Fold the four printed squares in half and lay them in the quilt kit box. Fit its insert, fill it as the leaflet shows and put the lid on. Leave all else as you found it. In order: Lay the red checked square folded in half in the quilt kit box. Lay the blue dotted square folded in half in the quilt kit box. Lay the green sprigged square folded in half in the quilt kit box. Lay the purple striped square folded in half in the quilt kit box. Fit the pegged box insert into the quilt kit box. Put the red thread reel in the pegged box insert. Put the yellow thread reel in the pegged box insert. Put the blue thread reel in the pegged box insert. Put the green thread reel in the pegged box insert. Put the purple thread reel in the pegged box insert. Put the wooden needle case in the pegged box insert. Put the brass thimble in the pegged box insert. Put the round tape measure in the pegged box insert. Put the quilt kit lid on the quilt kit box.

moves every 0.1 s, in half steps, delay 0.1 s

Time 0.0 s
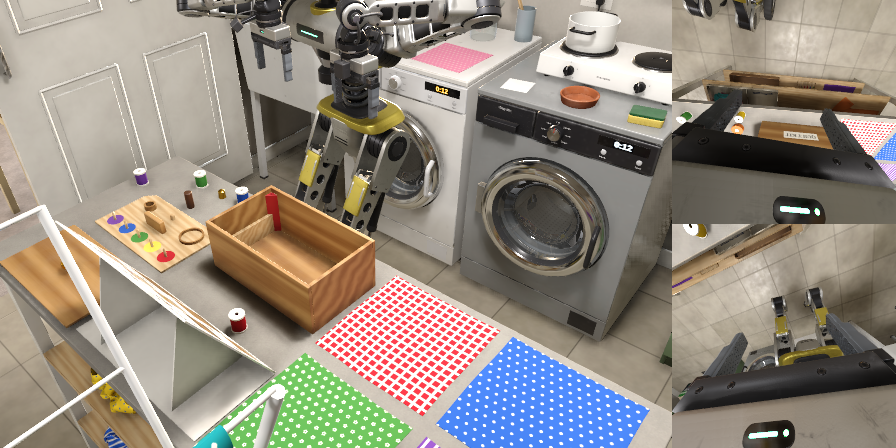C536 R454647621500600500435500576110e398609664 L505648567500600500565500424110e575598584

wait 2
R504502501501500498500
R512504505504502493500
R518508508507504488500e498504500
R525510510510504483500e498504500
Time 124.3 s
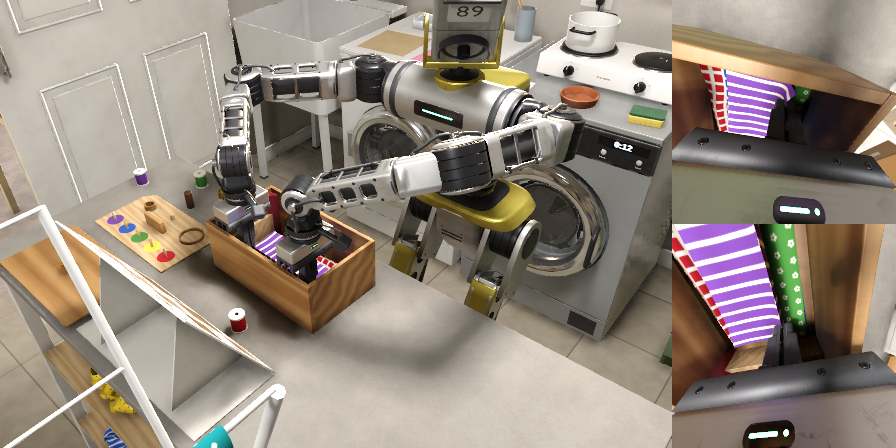C536 R444698505500600500431500428002e441635576 L479698471500600500431500428002e544619453

R497496497 L500496498
R497492495 L497492497
R494488493 L492488494
R492484494 L492484494
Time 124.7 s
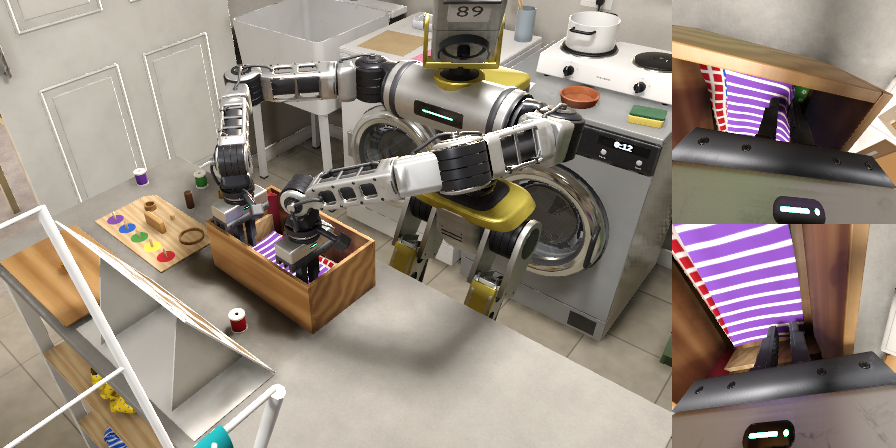C536 R443697504500600500431500428016e441635576 L479697470500600500431500428016e545619452

R494482493 L492482494
R496480493 L492480494
R499474496 L497474497
R502466500 L501466504e503478503
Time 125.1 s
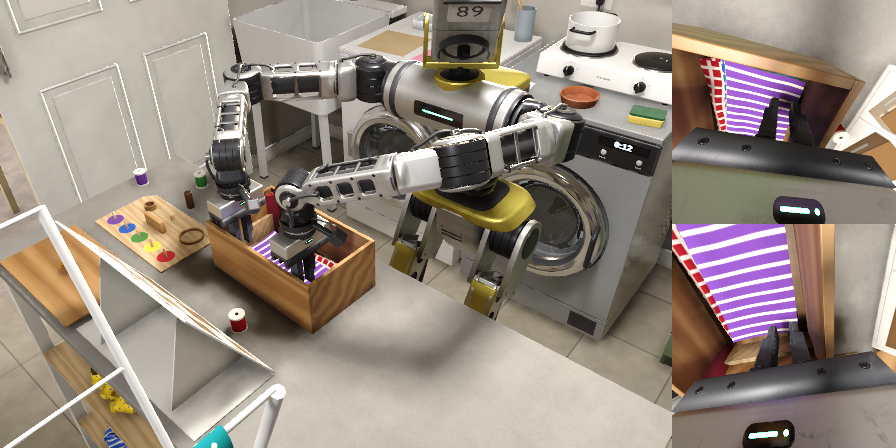C536 R442693502500600500431500428016e441634574 L477693469500600500431500428016e544618453

R509454504 L504454509e507468504
R515444509 L506442515e511466503
R515438509 L508438515e511466503
R514440507 L508442515e510468506
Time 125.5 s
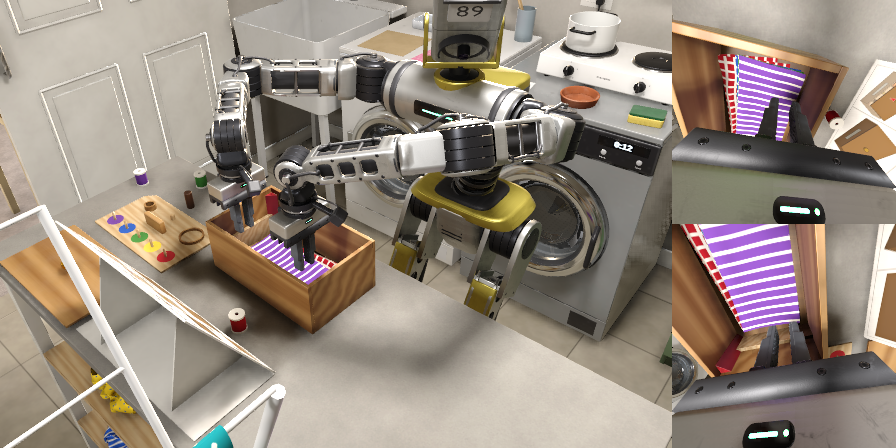C536 R444682503500600500431500428016e441630575 L478682471500600500431500428016e546612454

R512456505 L505456511e508474506
R507470504 L504470507
R502484501 L503484503
hold
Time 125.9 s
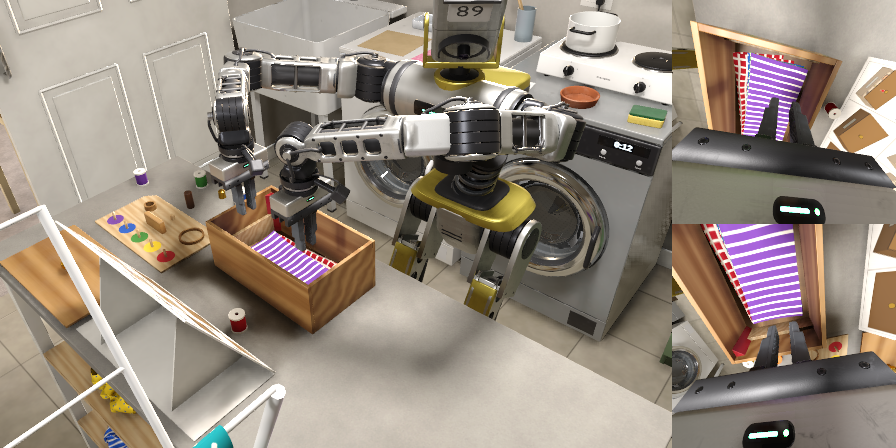C536 R446673505500600500431500428016e442626576 L479673473500600500431500428016e548606455

hold
hold
B497500500
B487500500
B473500500
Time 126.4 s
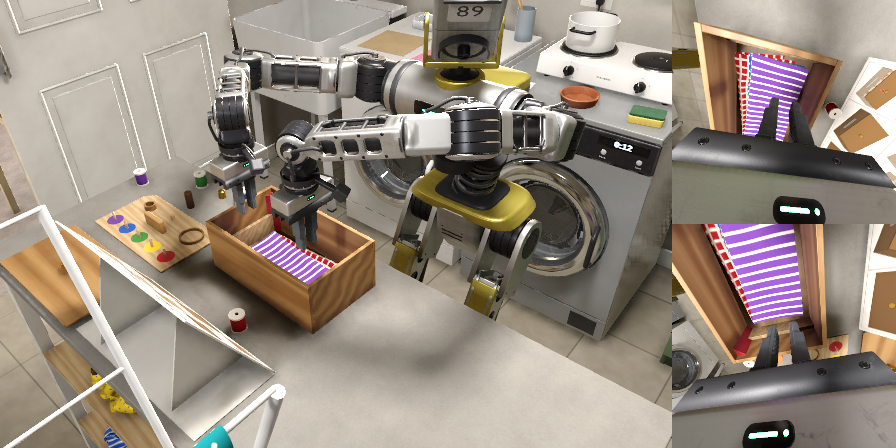C536 R447673505500600500431500428016e442626576 L480673474500600500431500428016e548606455

B460500500
B450500500
B444500500
B441500500
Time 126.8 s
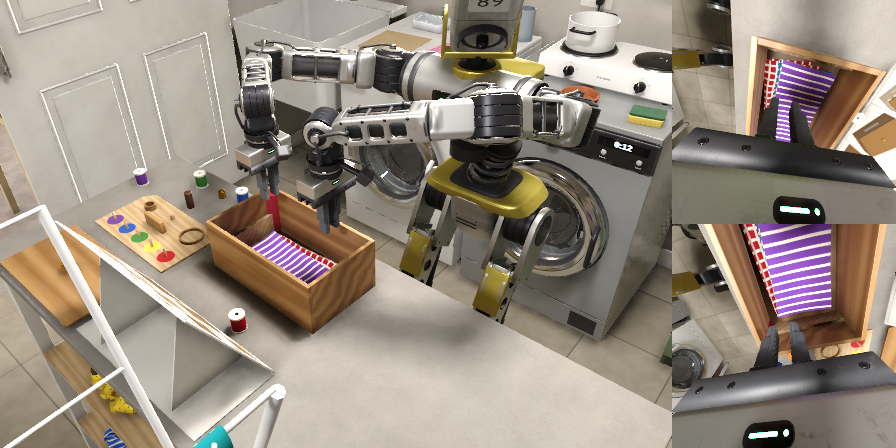C536 R460673519500600500431500428016e453626588 L492673488500600500431500428016e559606467

B441500499
B445500499
B454500500
B465500500
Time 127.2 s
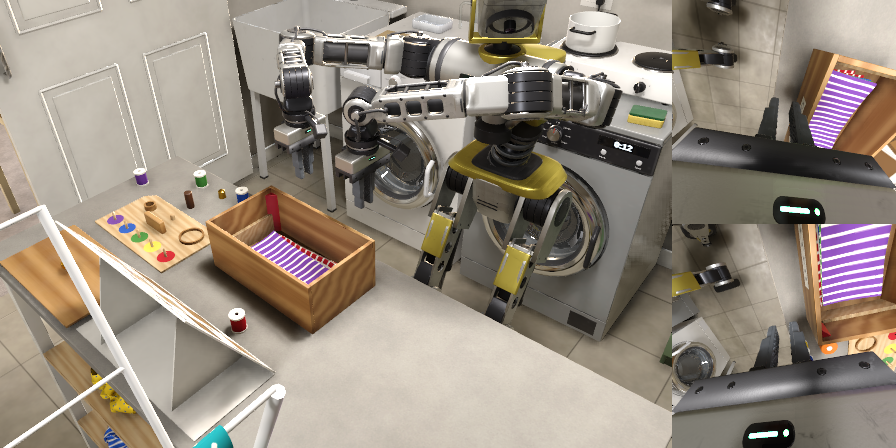C536 R477672539500600500431500428016e470626608 L510672507500600500430500428016e576606486

L497502497 B477500500
B490500500
B500500497
B504500490
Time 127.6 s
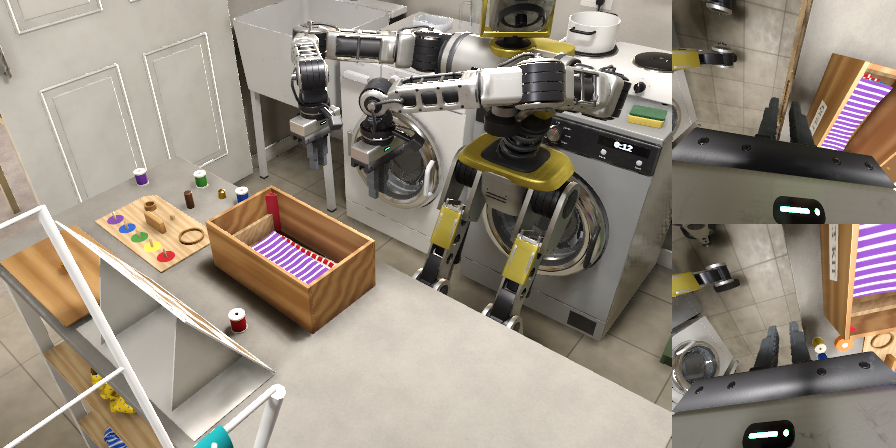C536 R483672545500600500431500428016e478626616 L515672514500600500430500428016e584606495

B505500481
B505500473
R499500502 L499500502 B507500465
B509500458
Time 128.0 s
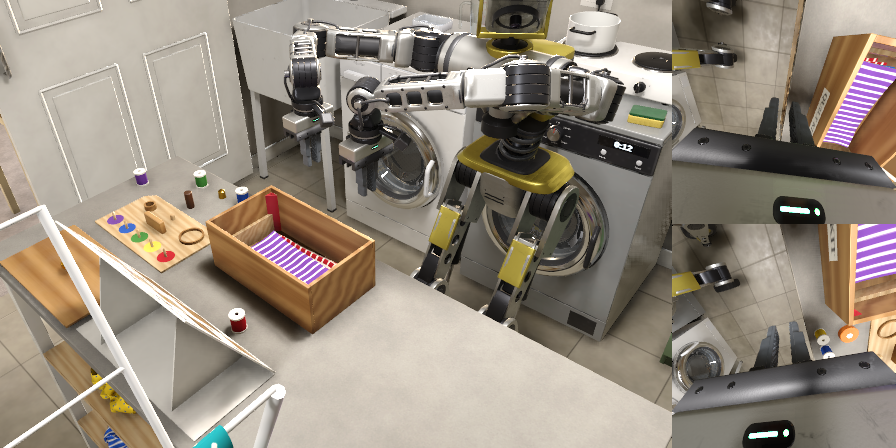C536 R478673551500600500426500433016e478626621 L509672518500600500426500433016e577606494

B510499451
R500500502 B511499445
B513499440
B514499435
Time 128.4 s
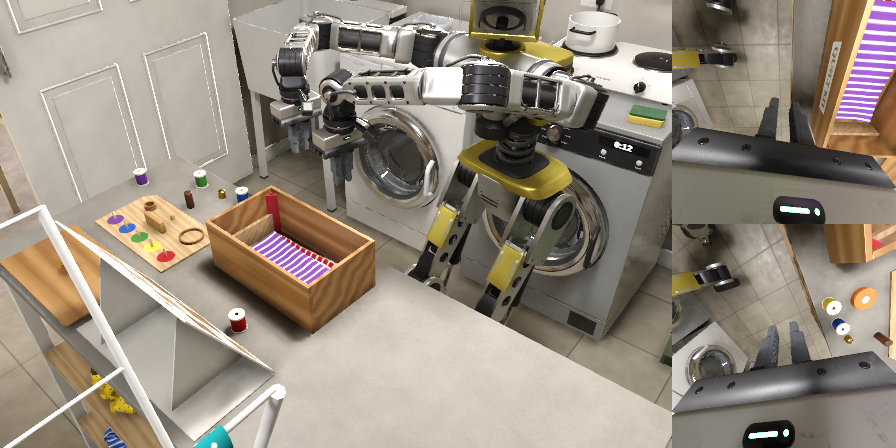C536 R470673568500600500416500445016e481626636 L495673530500600500416500445016e560606496

B515499430
L500500502 B516499426
B517499423
B517499421
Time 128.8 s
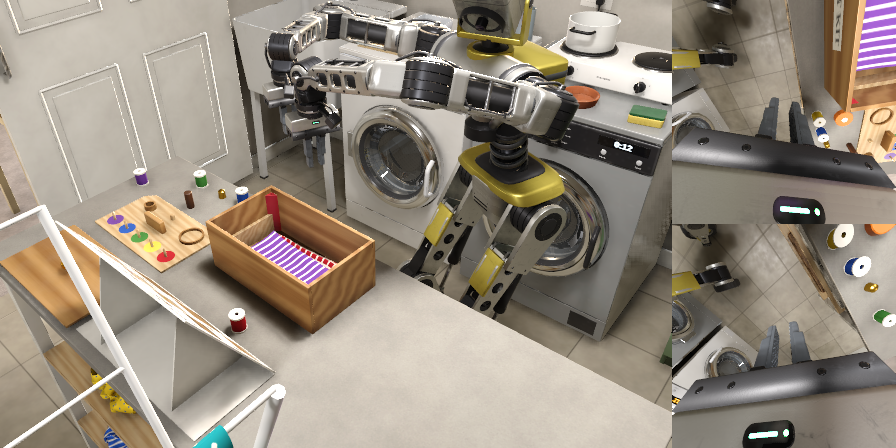C536 R464673593500600500406500465016e489626656 L479673550500600500406500465016e536606502

B518499420
R500500502 B518499419
L498500500 B518499419
B517498421
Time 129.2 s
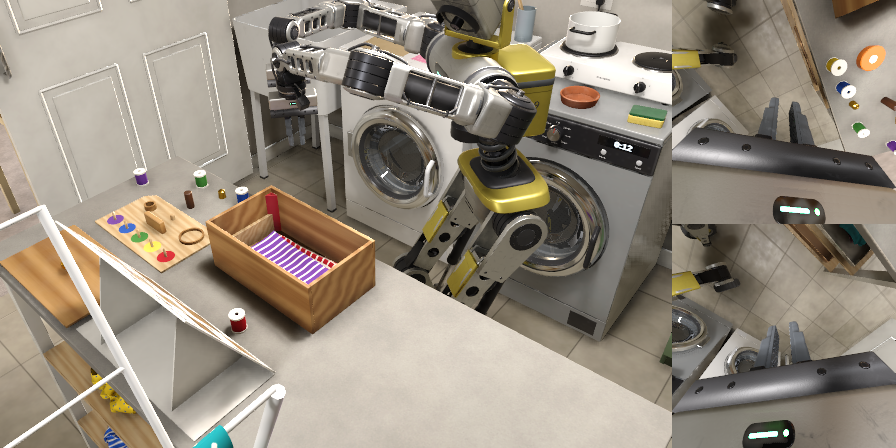C536 R463673622500600500401500489016e503626677 L468673577500600500401500490016e511606516

B517498423
B516499425
B515499429
B514499434
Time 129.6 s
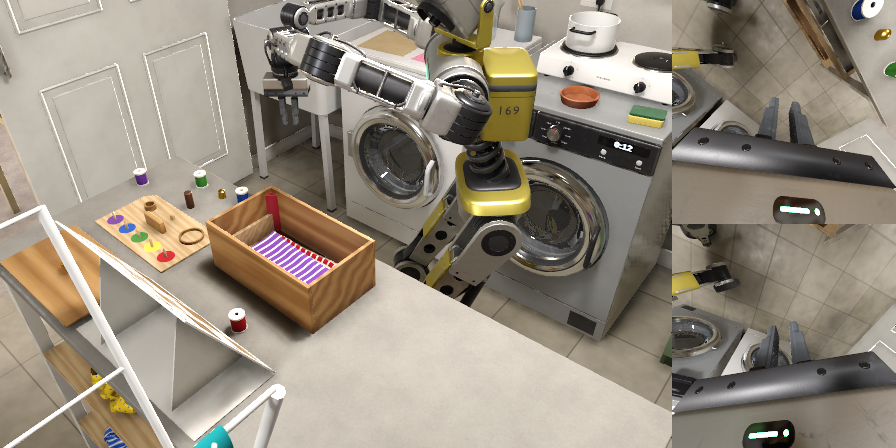C536 R469673648500600500401500513016e522626693 L463673604500600500401500513016e491606535

B514499438
R500500498 B512500443
B511500450
L501498498 B509500457
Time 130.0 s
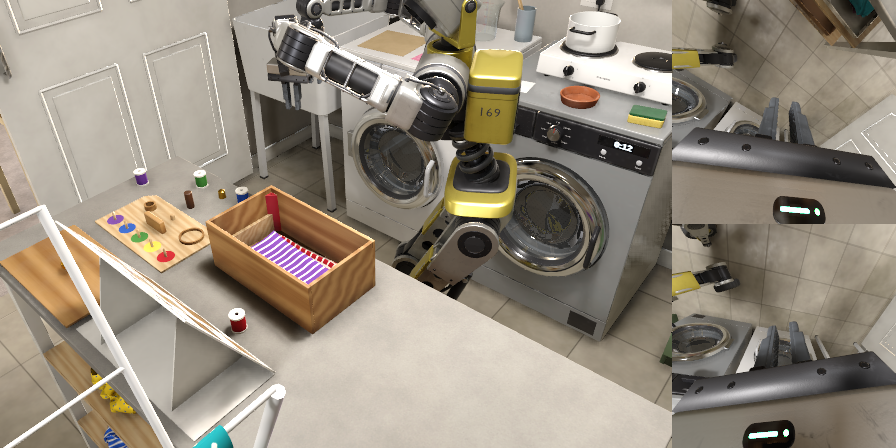C536 R478673668500600500405500531016e539626702 L464673625500600500405500532016e478606553

B508499464
B506499471
B505500479
R498500499 L500500498 B503501487
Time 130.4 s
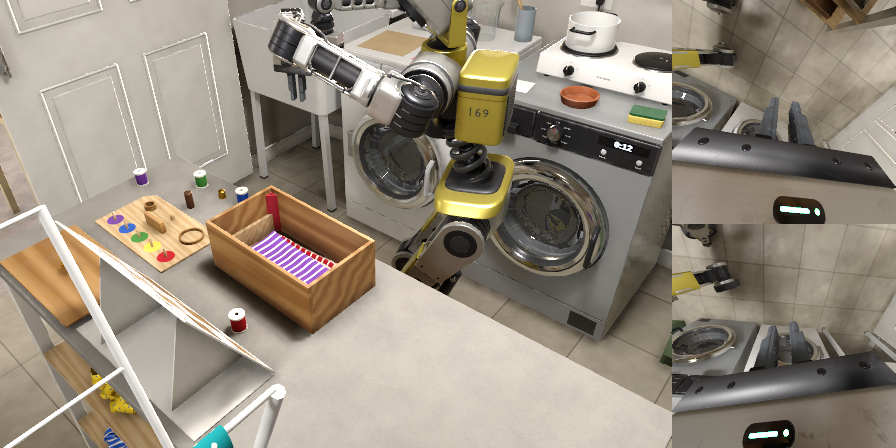C536 R485673678500600500409500541016e550626706 L467673637500600500409500541016e472606565

hold
B501500506
B503500517
B506500528
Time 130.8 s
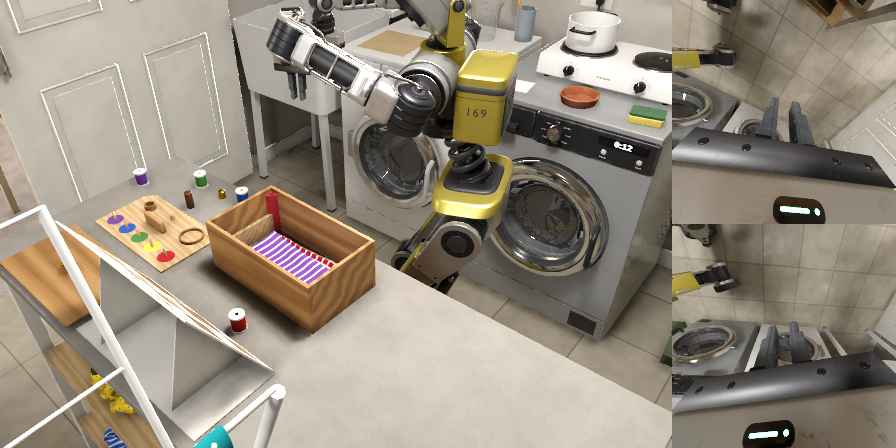C536 R484673678500600500409500541016e551626706 L466672637500600500409500541016e471606567

R498500499 L497502497 B509500539
B511500549
R498500499 L498500499500498500500 B512500557
B514501564
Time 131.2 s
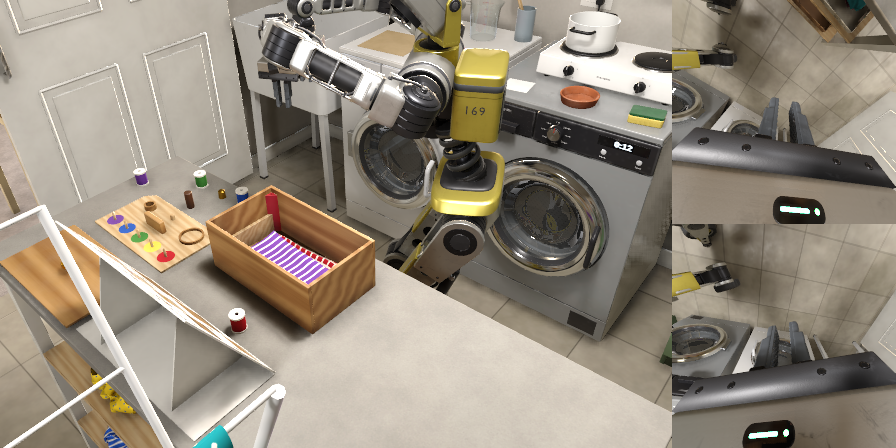C536 R468673668500600500404500529016e533626705 L455673625500600500404500529016e470606557

R500500498 B515501569
B516501573
B516501576
B516501577
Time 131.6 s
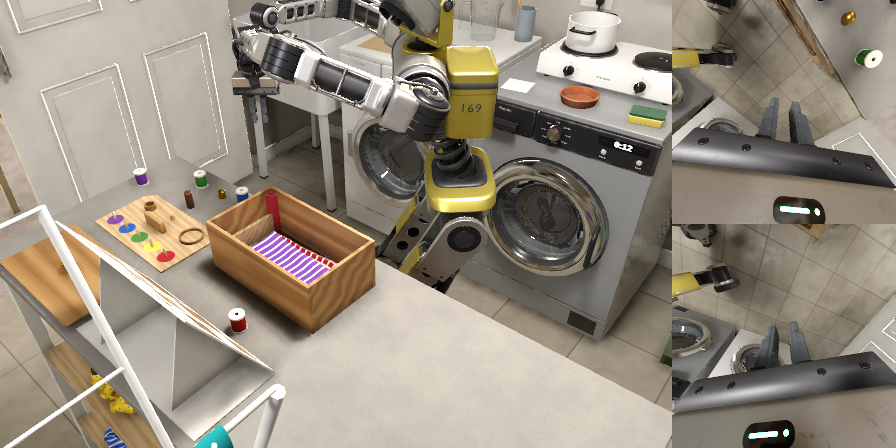C536 R445673647500600500400500507016e501626697 L442673602500600500400500507016e471606539

L500500498 B515501575
B515501571
B514501566
B513501560
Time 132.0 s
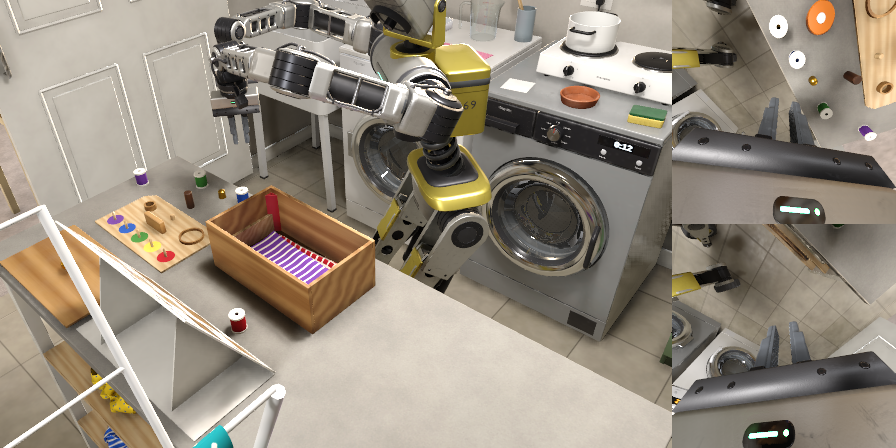C536 R427673619500600500401500485016e469626681 L434673575500600500401500484016e476606520

B511501551
L500500502 B509501542
B507500532
R500500502 B504500521
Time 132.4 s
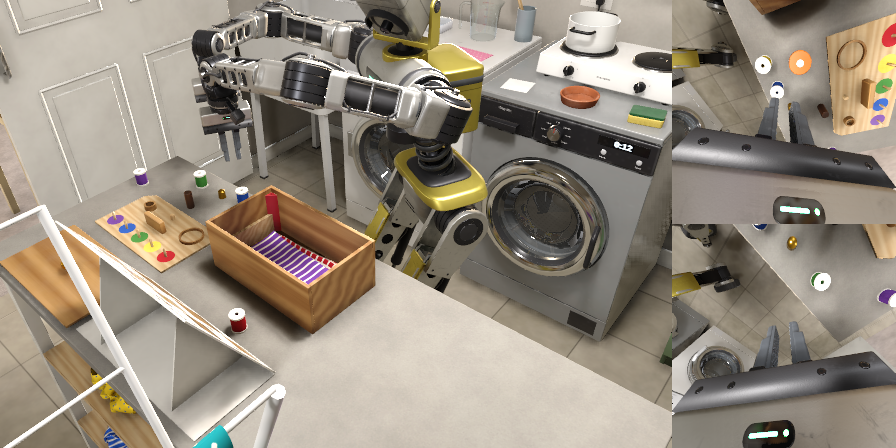C536 R418673599500600500405500470016e449626666 L432673557500600500405500469016e482606508

L500500502 B502500509
R501500504 L501498504
B500500501
B500500503
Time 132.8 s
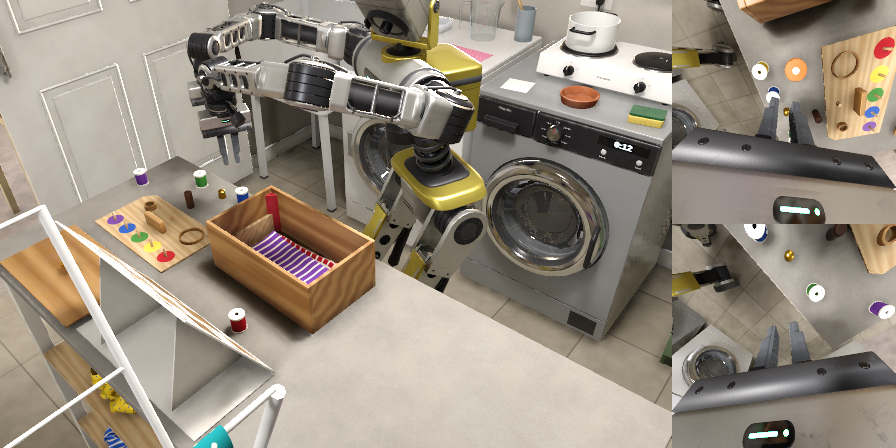C536 R417673596500600500405500468016e445626662 L431673554500600500406500467016e484606506

B501500505
B502500507
R500500500 B502500508
B502500509
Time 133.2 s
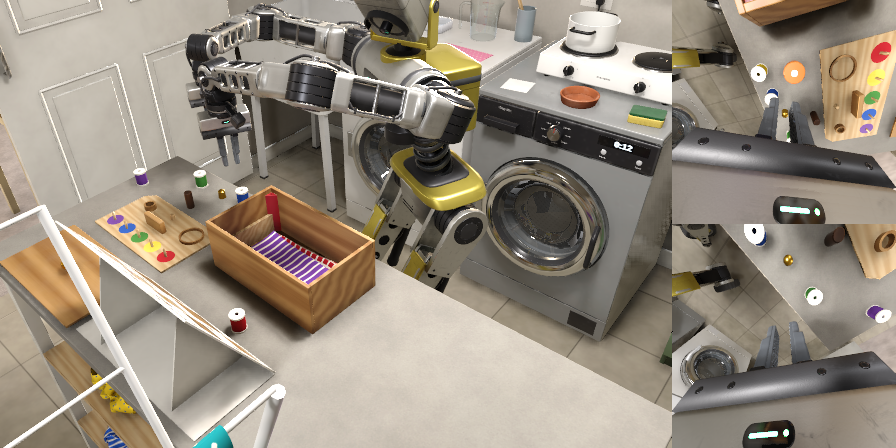C536 R416673594500600500406500466016e444626661 L431672552500600500406500465016e485606505

B502500511
B502500512
B503500512
B503500513
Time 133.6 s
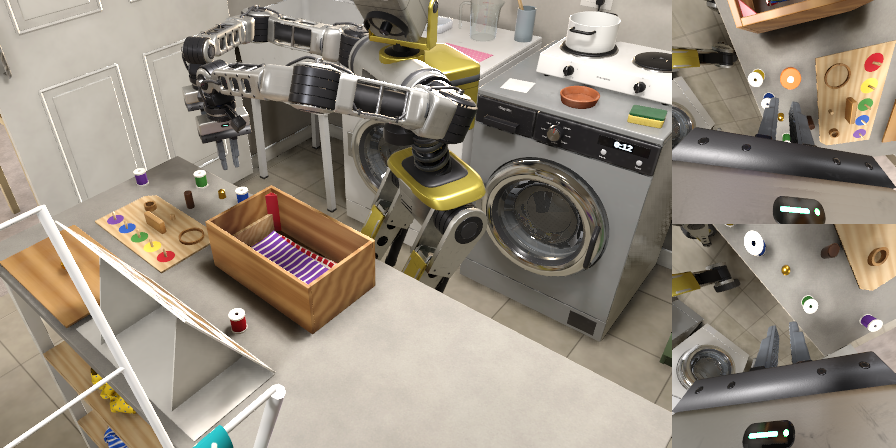C536 R415673589500600500407500463016e440626657 L432672548500600500407500462016e486606503

B503500515
B503500516
B503500516
B504500516
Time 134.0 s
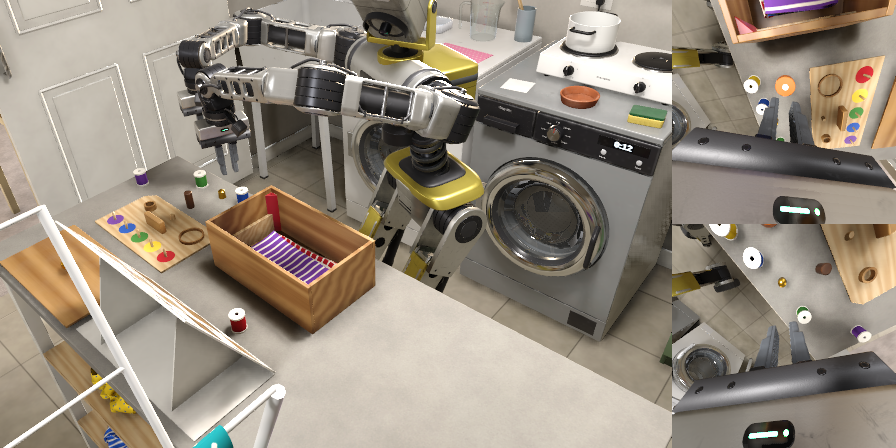C536 R413673583500600500409500458016e436626652 L432672542500600500409500458016e489606500

B504500516
B504500517
B503500517
B503500517
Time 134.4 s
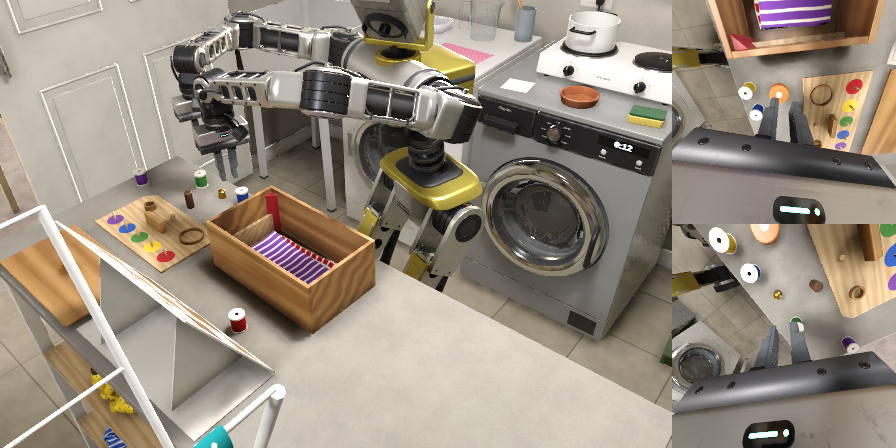C536 R412673576500600500411500454016e431626646 L433672536500600500412500453016e491606496

B504500517
B504500517
B504500517
B503500516
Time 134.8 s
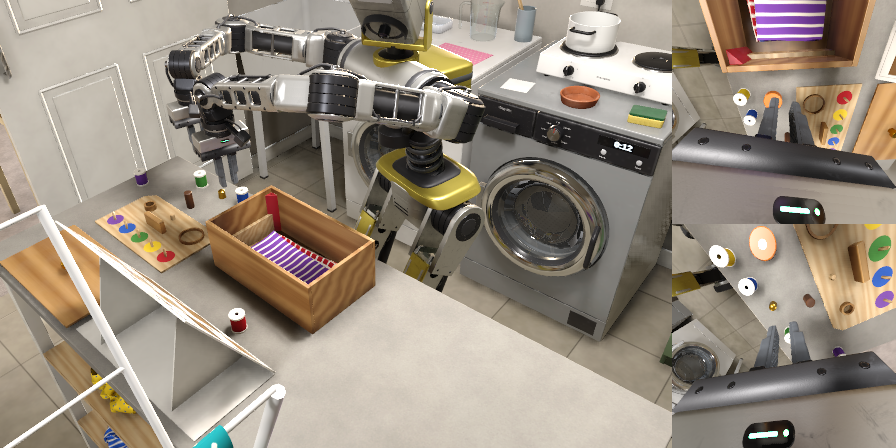C536 R411673568500600500414500449016e426626639 L434673529500600500414500449016e494606493

B503500515
B503500515
B503500514
B503500513
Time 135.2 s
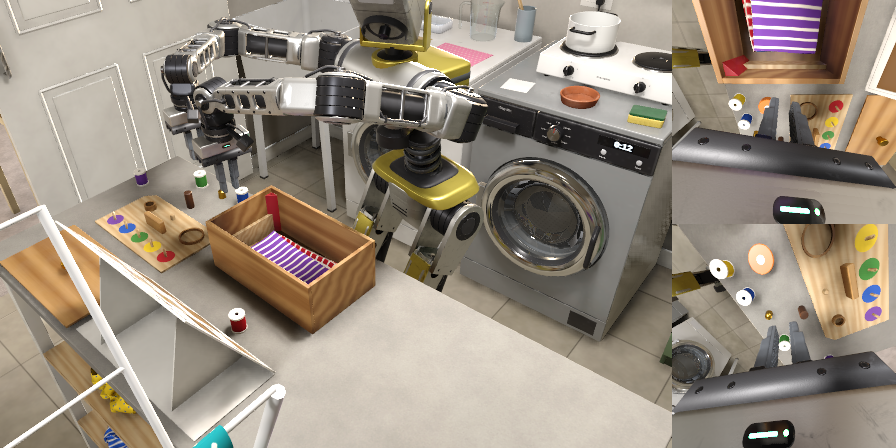C536 R410673561500600500416500445016e422626633 L435672524500600500417500445016e497606490

B502500511
B502500510
B502500509
B502500508
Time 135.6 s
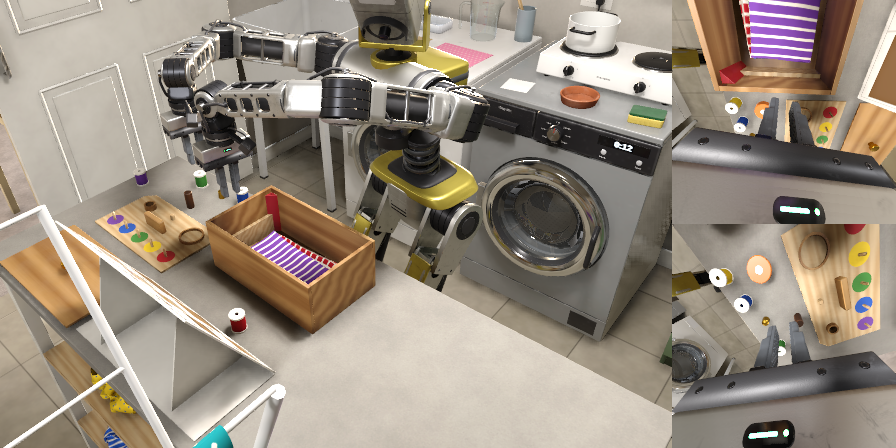C536 R410673557500600500418500442016e419626628 L436672520500600500419500442016e500606489

B501500507
B501500505
B501500503
B501500502
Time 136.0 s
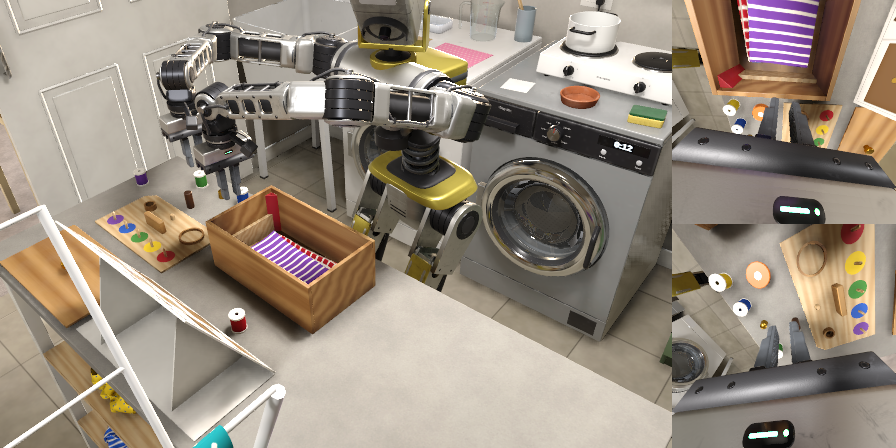C536 R410673554500600500419500441016e418626625 L437672518500600500420500440016e501606487

hold
hold
hold
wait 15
B500500506
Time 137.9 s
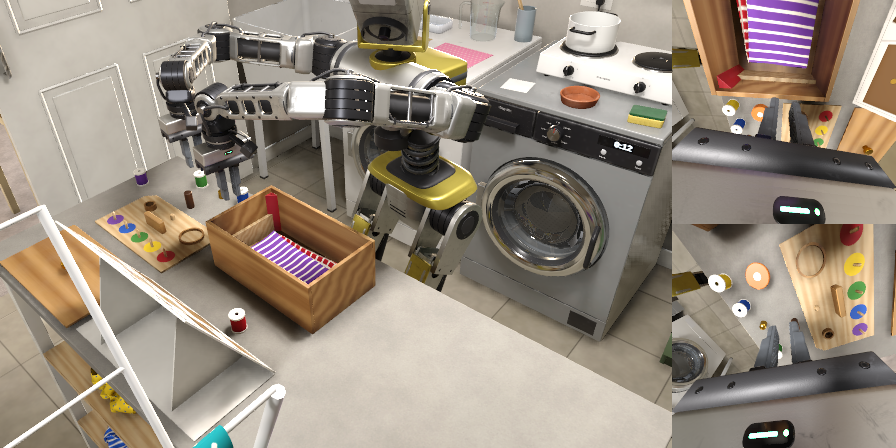C536 R410673553500600500420500441016e417626625 L437672517500600500420500440016e501606487

B500500520
B500500537
R501500496 L501500498 B500500551
L501500498 B500500560
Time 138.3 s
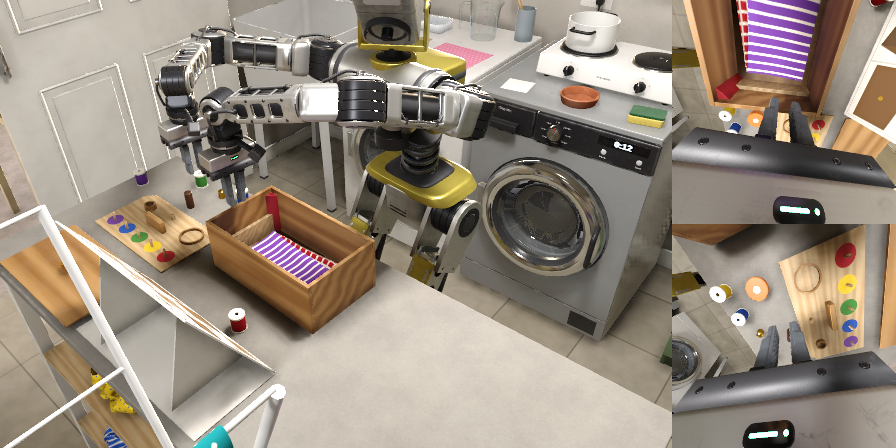C536 R412673544500600500425500434016e415626618 L442672510500600500425500434016e507606485

L501500498 B500500564
B500500563
B500500557
B500500546
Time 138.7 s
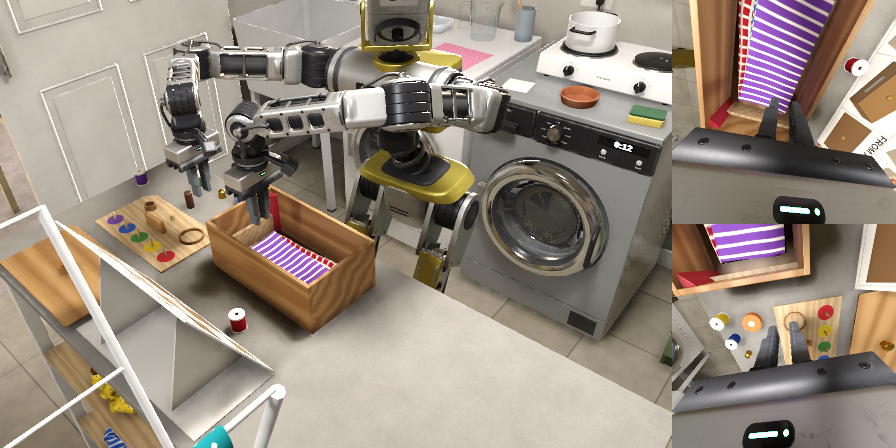C536 R421673520500600500439500421016e409626594 L457672493500600500439500421016e525606481

B500500530
R499500502 L499500502 B500500513
L497500503
R499500502
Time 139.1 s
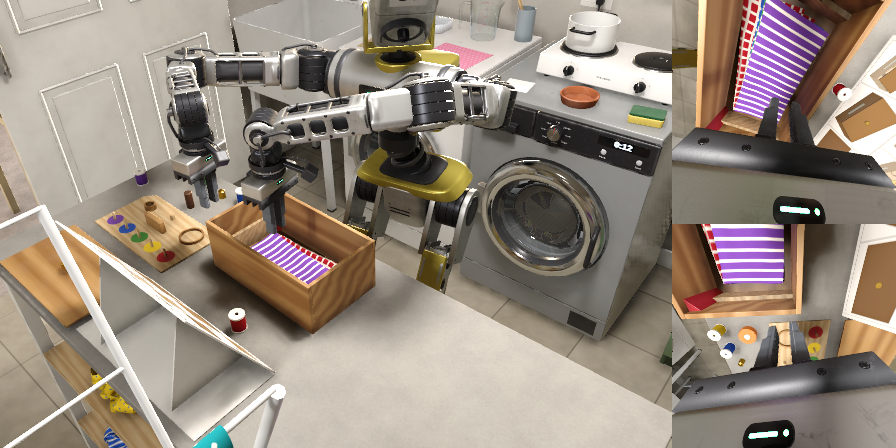C536 R426673512500600500445500416016e408626581 L463672487500600500445500416016e534606481

hold
hold
R489502507500502500524 L511498493500502500540
R475504517500504500500 L523498486500504500540
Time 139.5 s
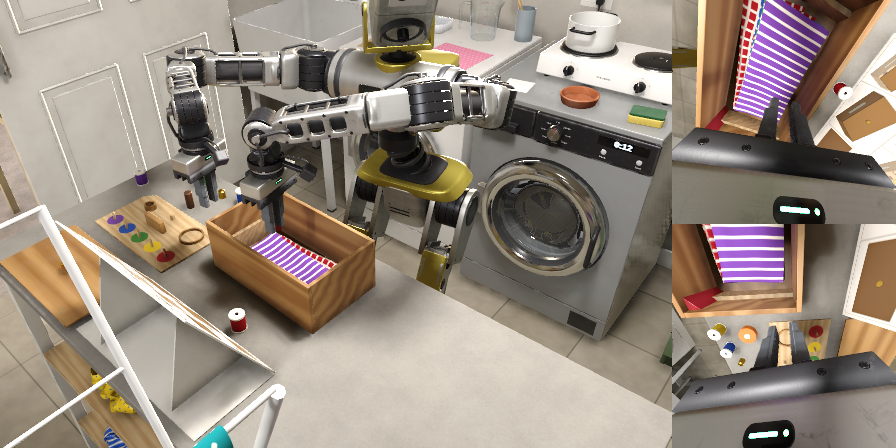C536 R425673512500600500445500417016e408626582 L463673487500600500445500416016e534606481

R461506526500506500500 L537496476500504500540
R451508535500506500500 L550494469500506500540
R440508542500508500500 L559492463500508500540e557488473
R435508543500510500500 L562492460500508500519e562488476
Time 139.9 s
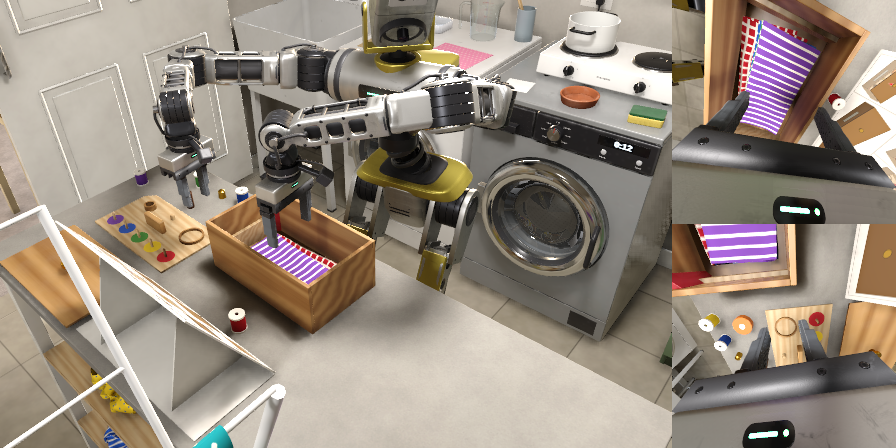C536 R416674519500600500441500419040e407627588 L473671481500600500441500419102e542605476

R433510546500510500500 L564492459500508500500e564492478
R435512545500510500500 L564492459500510498500e563496480
R435512543500510502500 L564492459500510498500e562498482
R438516540500508502500 L560494460500508500500e558500485
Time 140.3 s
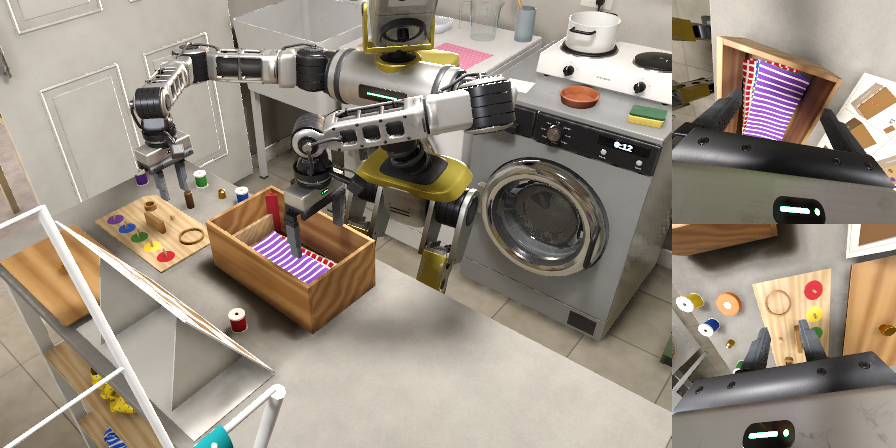C536 R401676529500600500435500424040e406629599 L487670472500600500436500423110e556603471

R449524534500506500500 L547494467500506500500
R459534525 L533496477
R464542519 L524496482500502498500
R467546517 L524496482500502498500
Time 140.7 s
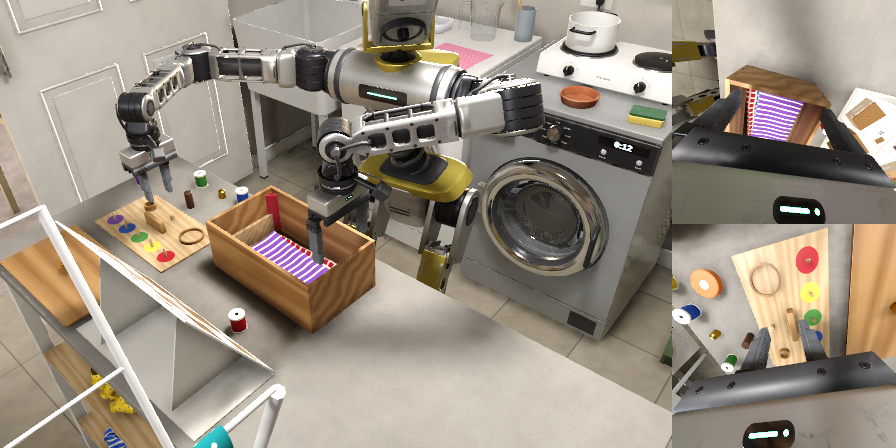C536 R390683535500600500432500427040e407631605 L496669466500600500433500426110e567604469

R469546516 L523496484500504500500
R471544516 L521496484
R476536512 L516498488500502500500
R484524508 L510498491
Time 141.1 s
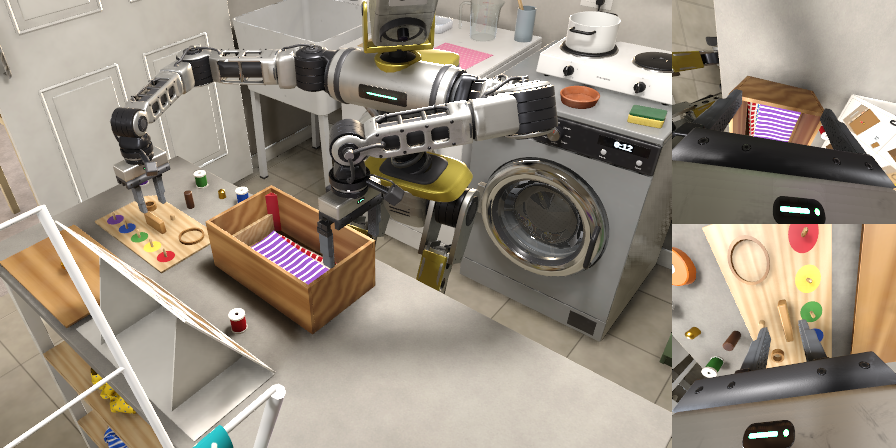C536 R383693539500600500432500427040e407634607 L501668462500600500432500427110e572604468

R493512504
R498504500
hold
hold
R500510500
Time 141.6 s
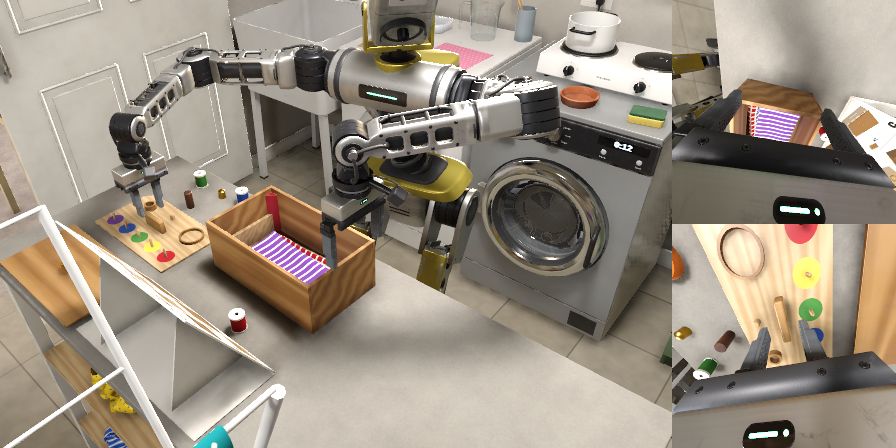C536 R382695539500600500432500427040e407635607 L502667462500600500431500427110e574605468

R500520500
R500530500
R500534500
R500536500
